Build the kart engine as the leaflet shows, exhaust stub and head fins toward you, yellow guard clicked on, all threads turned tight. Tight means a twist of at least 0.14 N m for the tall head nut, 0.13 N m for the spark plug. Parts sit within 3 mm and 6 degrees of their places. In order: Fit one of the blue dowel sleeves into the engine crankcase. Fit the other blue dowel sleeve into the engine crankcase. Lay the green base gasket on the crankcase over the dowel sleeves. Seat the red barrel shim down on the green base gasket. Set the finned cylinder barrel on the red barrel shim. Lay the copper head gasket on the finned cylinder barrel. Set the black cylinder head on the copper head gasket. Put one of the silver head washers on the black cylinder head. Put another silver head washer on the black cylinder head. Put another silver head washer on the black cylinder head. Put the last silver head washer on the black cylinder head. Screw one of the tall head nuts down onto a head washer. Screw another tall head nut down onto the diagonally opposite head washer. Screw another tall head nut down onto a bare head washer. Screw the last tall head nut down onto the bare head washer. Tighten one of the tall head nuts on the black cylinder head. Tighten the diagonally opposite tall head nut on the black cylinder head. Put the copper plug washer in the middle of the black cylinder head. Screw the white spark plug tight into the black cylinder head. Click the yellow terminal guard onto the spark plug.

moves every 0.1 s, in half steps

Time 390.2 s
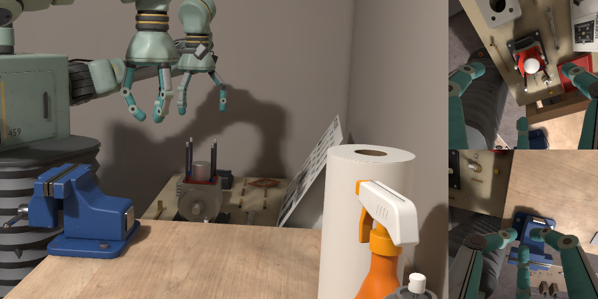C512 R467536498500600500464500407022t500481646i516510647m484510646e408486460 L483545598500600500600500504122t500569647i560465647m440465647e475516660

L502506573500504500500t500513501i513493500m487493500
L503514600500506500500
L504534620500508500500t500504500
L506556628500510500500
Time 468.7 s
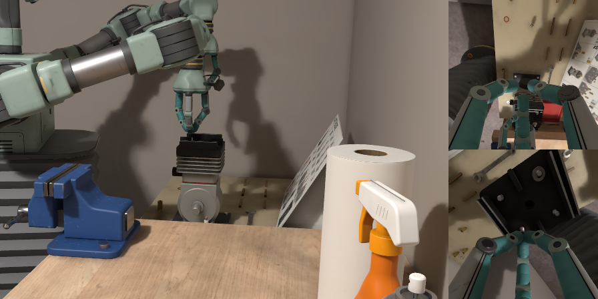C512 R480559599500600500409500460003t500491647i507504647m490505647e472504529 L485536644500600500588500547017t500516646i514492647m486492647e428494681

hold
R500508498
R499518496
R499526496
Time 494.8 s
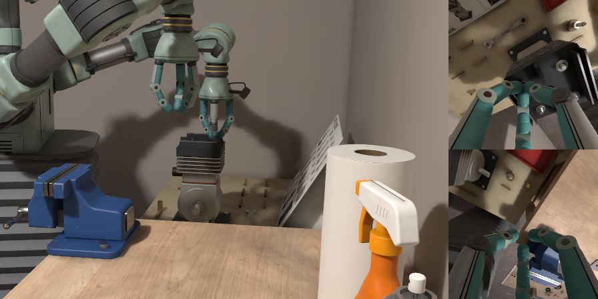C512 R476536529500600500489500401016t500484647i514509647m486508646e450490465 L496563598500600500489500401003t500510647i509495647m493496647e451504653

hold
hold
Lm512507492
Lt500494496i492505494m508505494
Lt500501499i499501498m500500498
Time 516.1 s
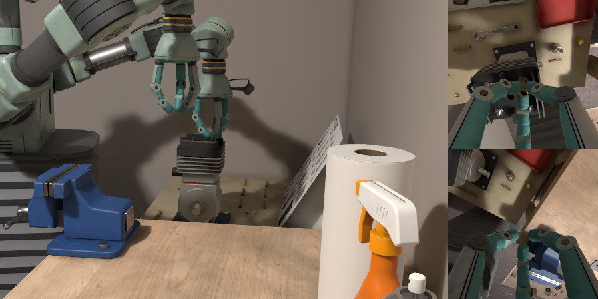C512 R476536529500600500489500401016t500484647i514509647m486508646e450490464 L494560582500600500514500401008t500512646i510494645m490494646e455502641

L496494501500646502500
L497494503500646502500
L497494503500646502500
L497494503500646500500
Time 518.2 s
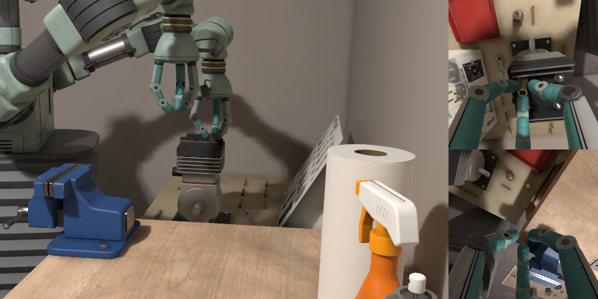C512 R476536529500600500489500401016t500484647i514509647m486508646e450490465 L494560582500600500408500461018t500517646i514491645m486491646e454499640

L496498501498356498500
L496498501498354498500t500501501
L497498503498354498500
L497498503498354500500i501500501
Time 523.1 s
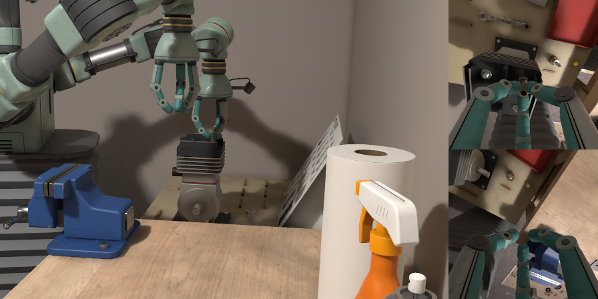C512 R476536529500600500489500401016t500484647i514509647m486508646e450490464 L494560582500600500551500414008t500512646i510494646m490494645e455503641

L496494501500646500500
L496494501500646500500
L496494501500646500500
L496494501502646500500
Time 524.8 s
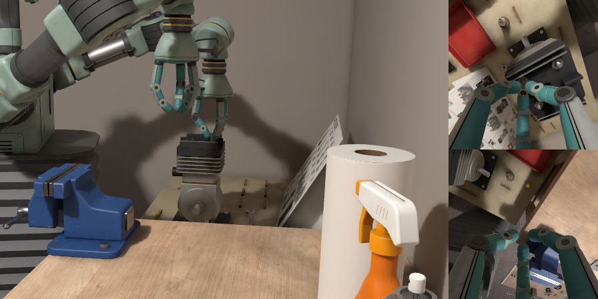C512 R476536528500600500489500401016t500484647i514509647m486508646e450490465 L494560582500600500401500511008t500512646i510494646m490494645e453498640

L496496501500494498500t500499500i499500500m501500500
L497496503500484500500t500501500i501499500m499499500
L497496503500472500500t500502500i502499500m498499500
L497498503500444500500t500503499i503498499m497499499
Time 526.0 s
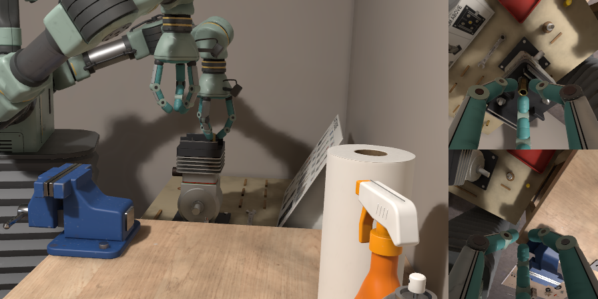C512 R476536529500600500489500401016t500484647i514509647m486508646e450490465 L494560582500600500470500404021t500518646i516491647m484491646e454501640

L497498503498354498500
L497498503500354500500
L498498500500354500500
L498498500500354500500
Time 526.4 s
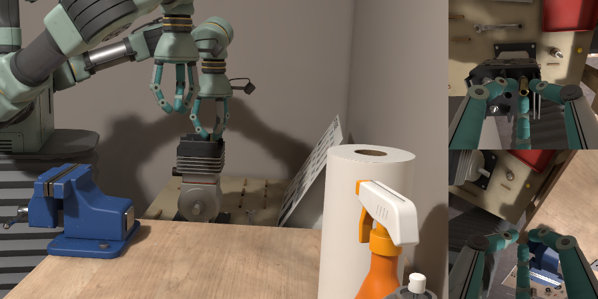C512 R476536529500600500489500401016t500484647i514509647m486508646e450490465 L494560582500600500546500411021t500518646i516491647m484491646e455503641

L498498500500354498500
L497498503500354498500
L496496501498356498500e508526500
L497498503498356498500
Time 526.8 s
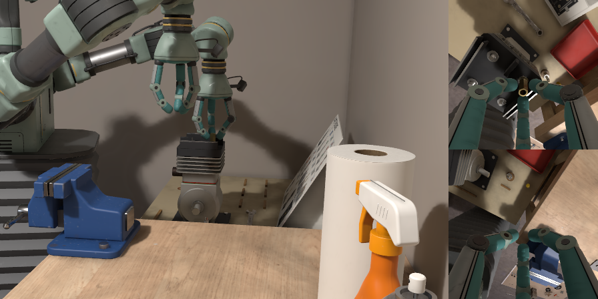C512 R476536528500600500489500401016t500484647i514509647m486508646e450490465 L494560582500600500595500469021t500518646i516491647m484491646e456505641

L496498501498354498500
L497498503500354500500
L496498501500354500500
L498496500500354500500
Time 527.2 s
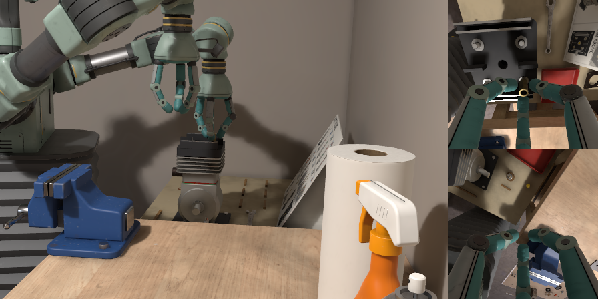C512 R476536529500600500489500401016t500484647i514509647m486508646e450490465 L494560582500600500589500545021t500518646i516491647m484491646e457509641

L498496500500354498500
L498498500498354498500
L497498503498354498500e509532496
L497498503498354498500
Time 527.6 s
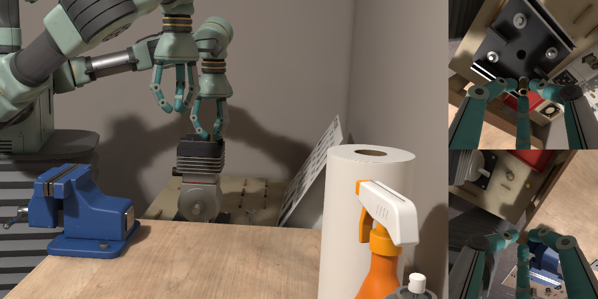C512 R476536528500600500489500401016t500484647i514509647m486508646e450490465 L494560582500600500532500595021t500518646i516491647m484491646e458512641

L497498503498354500500
L496498501500378500500
L498498500500420500500
hold
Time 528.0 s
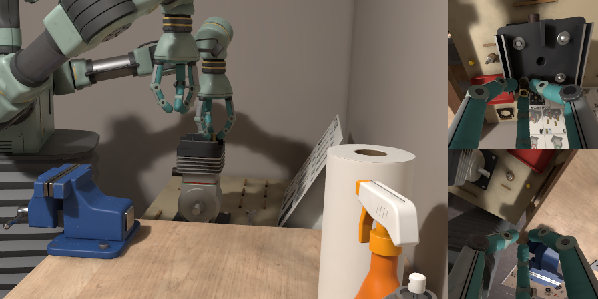C512 R476536529500600500489500401016t500484647i514509647m486508646e450490465 L494560582500600500465500594021t500518646i516491647m484491646e459516641

L498496502
hold
hold
L497498503500504500500t500497500i496502500m503502500
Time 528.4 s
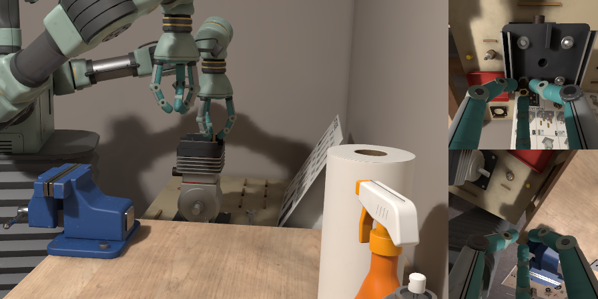C512 R476536529500600500489500401016t500484647i514509647m486508646e450490465 L494560582500600500459500591021t500518646i516491647m484491646e459517641

L496498501500508500500t500496500
L496498501500522500500t500496500i495502500m504502500
L496496501500538500500t500496500i496502500m504502500
L497496503500574500500t500498499i496503498m503502498
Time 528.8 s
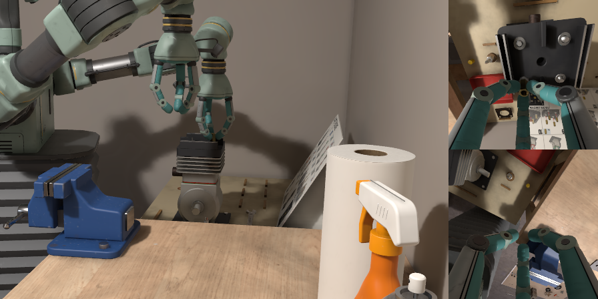C512 R476536529500600500489500401016t500484647i514509647m486508646e450490465 L494560582500600500471500596012t500514646i511493647m488493647e458516641

L497496503500604500500t500490495i487508492m513508492
L497498503500630500500t500484491i479512485m521512486
L498496502500640500500i481511487m519511487
L498496502500644500500t500484491i480512485m521511486e496480499
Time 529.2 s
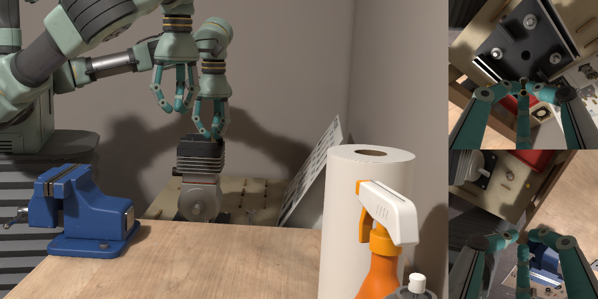C512 R476536529500600500489500401016t500484647i514509647m486508646e450490465 L494560582500600500536500593008t500512645i509494646m489494645e458513641

L498496502500644500500t500482489i477513482m523513483
L498496500500646500500t500480488i475515480m525514481
L496496501502646500500
L498496500502646500500
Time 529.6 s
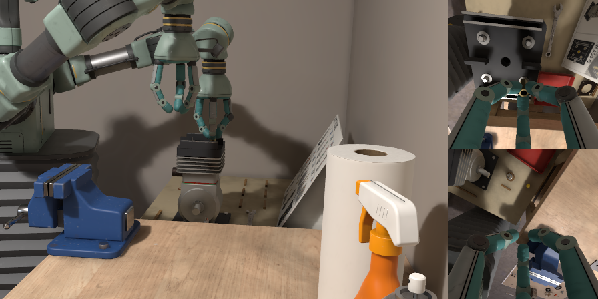C512 R476536529500600500489500401016t500484647i514509647m486508646e450490465 L494560582500600500591500541007t500512645i509495645m490494645e457509641

L496496501502646500500
L496494501500646502500
L496494501500646502500
L496494501500646502500e497490497
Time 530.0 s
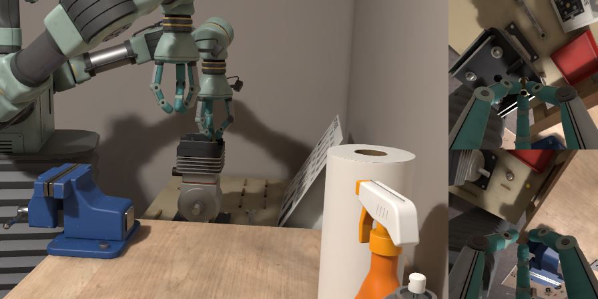C512 R476536529500600500489500401016t500484647i514509647m486508646e450490465 L494560582500600500594500465007t500512645i510495645m490494645e456505641

L496494501500646500500
L496494501500646500500
L496494501500646500500
L496494501500646500500t500481488i475513481m523515482
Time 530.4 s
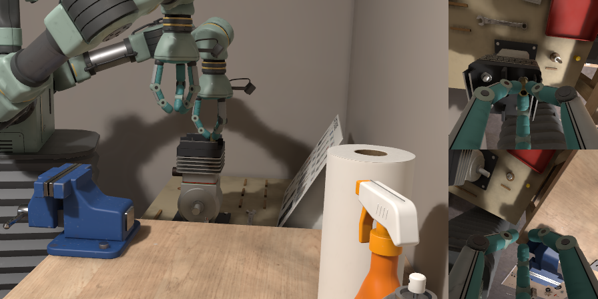C512 R476536529500600500489500401016t500484647i514509647m486508646e450490464 L494560582500600500542500409007t500512645i510495645m490494645e455503641

L496494501500646500500
L496494501500646500500
L496494501500646500500
L496494501500646500500t500480488i474514480m524515481
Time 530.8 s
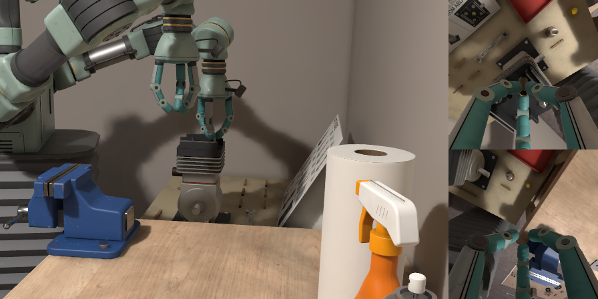C512 R476536529500600500489500401016t500484647i514509647m486508646e450490464 L495560582500600500466500406007t500512645i509494645m490494645e454501641

L496494501500646500500
L494494501500644502500
L496494501502644500500
L497494503502646500500
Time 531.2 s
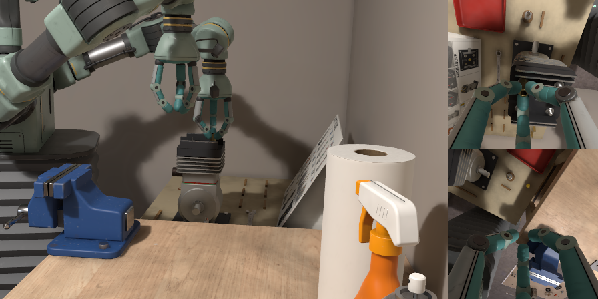C512 R476536528500600500489500401016t500484647i514509647m486508646e450490464 L494560582500600500410500456007t500511645i509494645m490494645e453499640

L497494503500640500500
L497494503500604500500
hold
Lt500483490i477513483m522514484
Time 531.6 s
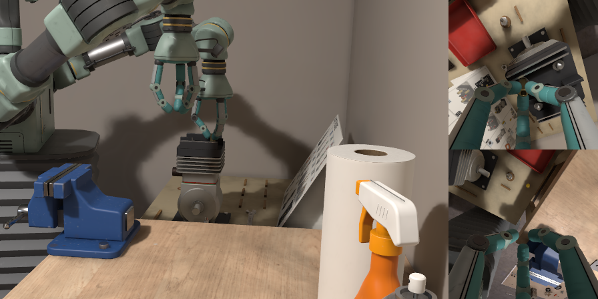C512 R476536529500600500489500401016t500484647i514509647m486508646e450490465 L494560582500600500400500509007t500511645i509494645m490494645e453498640

Lt500487493i482510488m517511489
hold
hold
L497494503500496500500t500493497i490505495m509506495
L497494503500492500500t500499500i499500500m501500500
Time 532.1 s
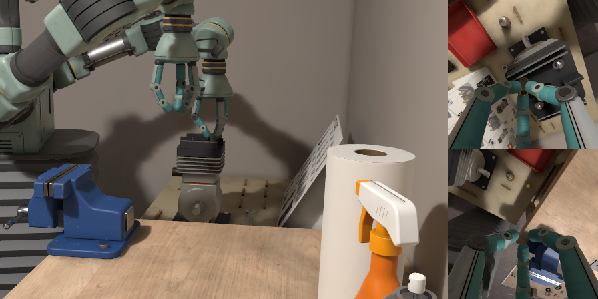C512 R476536528500600500489500401016t500484647i514509647m486508646e450490465 L494560582500600500400500510009t500513646i510494646m489494646e453498640

L497496503500478500500t500501500i501499500m499499500e505510497
L497496503500460500500t500502499i502499499m498499499
L497498503500426500500t500503499i502499499m497499499
L496498501500396500500
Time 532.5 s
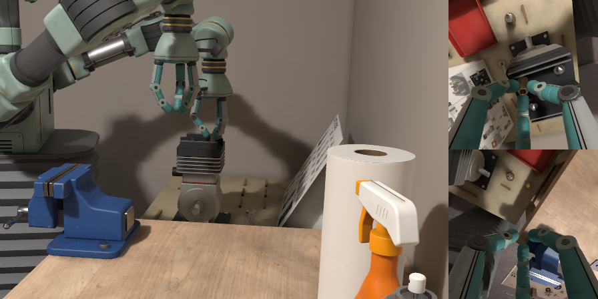C512 R476536529500600500489500401016t500484647i514509647m486508646e450490465 L494560582500600500401500485015t500515645i513493646m487492645e453498640

L496498501500372500500t500501500
L496498501500360498500
L497498503500356498500
L497498503500354498500
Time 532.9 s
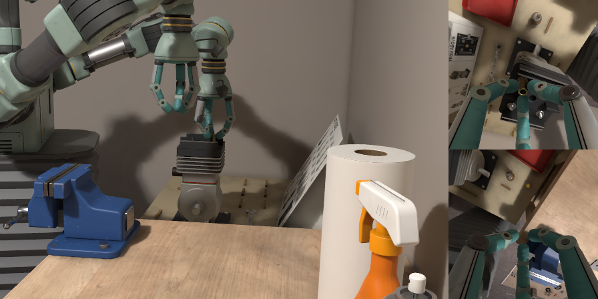C512 R476536528500600500489500401016t500484647i514509647m486508646e450490465 L494560582500600500436500423016t500516645i514492646m486492645e454499640

L497498503498354498500i501499500
L498498500498354498500t500502501i502499501m499499501e508522500
L498498500498354498500i502498501m498499501
L498498500498354500500t500502501
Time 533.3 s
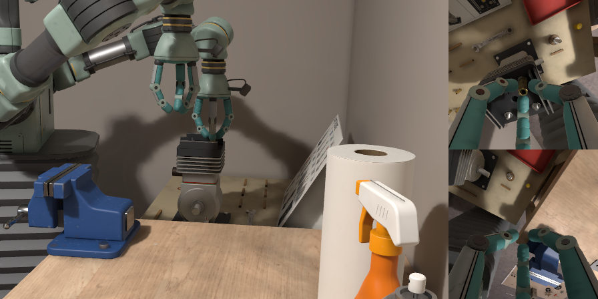C512 R476536529500600500489500401016t500484647i514509647m486508646e450490465 L494560582500600500509500400019t500517646i515491647m485491646e454502641

L497496503500354500500t500502501i501499500
L497496503500356500500
L497498503500356500500i501500500
L496498501500354498500
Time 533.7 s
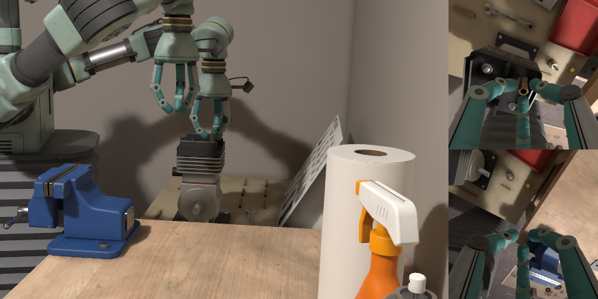C512 R476536528500600500489500401016t500484647i514509647m486508646e450490465 L494560582500600500576500435022t500519647i516491647m484491646e455504641

L498498500500354498500
L496498501500354498500e508524500
L498498500500354498500
L496498501498354500500
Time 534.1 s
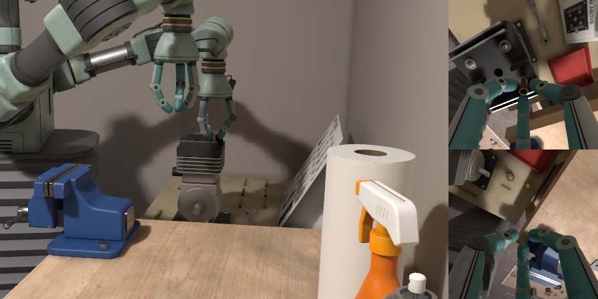C512 R476536529500600500489500401016t500484647i514509647m486508646e450490465 L494560582500600500600500508022t500519647i516491647m484491646e456507641

L498498502498354500500
L497498503498354500500
L497498503500354498500
L496496501500354498500
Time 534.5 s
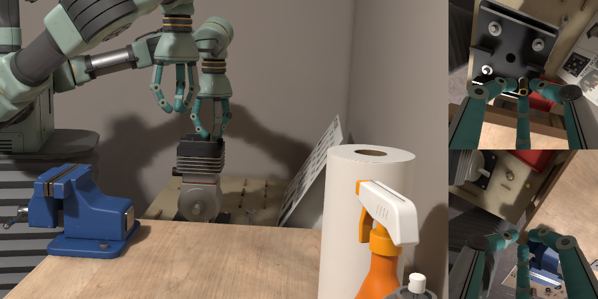C512 R476536529500600500489500401016t500484647i514509647m486508646e450490465 L494560582500600500565500576022t500519647i516491647m484491646e457510642

L496498501500354500500e509530494
L498498500500356500500
L498498502500356500500
L498498502500362498500
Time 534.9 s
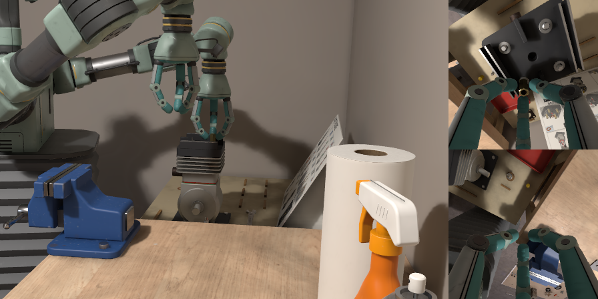C512 R476536528500600500489500401016t500484647i514509647m486508646e450490465 L494560582500600500494500600022t500519647i516491647m484491646e458514641

L497496503500398498500
L496498501498440498500
hold
L498498500500492500500
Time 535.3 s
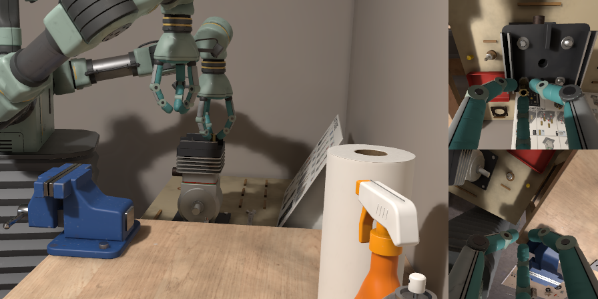C512 R476536529500600500489500401016t500484647i514509647m486508646e450490465 L494560582500600500460500591022t500519647i516491647m484491646e458516641

L498496502500498500500
hold
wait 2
L496498501500504500500t500495500i496502500m503502500
L496498501500510500500m504502500
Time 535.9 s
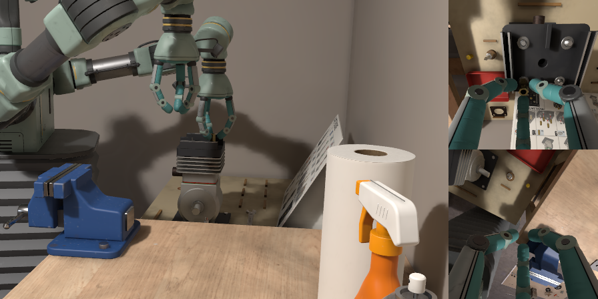C512 R476536529500600500489500401016t500484647i514509647m486508646e450490465 L494560582500600500459500591020t500518647i516491647m484491646e458516641

L496498501500522500500t500494500i495503500m504502500
L497498503500540500500t500496500i496502500m504502500
L497498503500572500500t500494497i492504496m507504496
L497498503500604500500t500487493i485509491m515509491
